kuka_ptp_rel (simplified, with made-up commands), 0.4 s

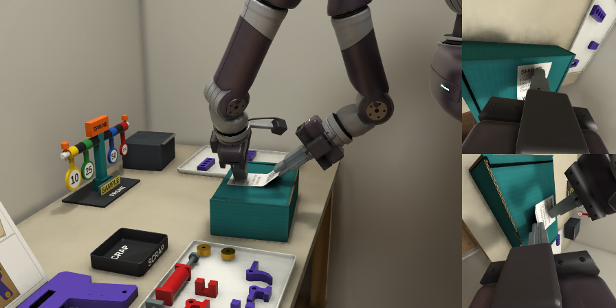R joints -23 41 61 98 18 -69 -81, 411 -115 926, 77 0 -64, 64 -1 77, 0. L joints -22 77 -1 78 -111 -33 141, 497 -112 913, 0 -55 -84, 1 -84 55, 0. Torso joints 860. Base. Camera 303 854 1276, 21 -93 -31, -98 -22 0

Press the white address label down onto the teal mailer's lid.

R: PTP_REL {A1 0.12, A2 0.03, A3 -0.10, A4 -0.07, A5 -0.09, A6 0.17, A7 -0.08}
R: GRIP(0.0)
L: PTP_REL {A1 -0.01, A2 0.71, A3 -0.11, A4 -0.73, A5 -0.22, A6 -0.07, A7 0.28}
L: GRIP(2.8)
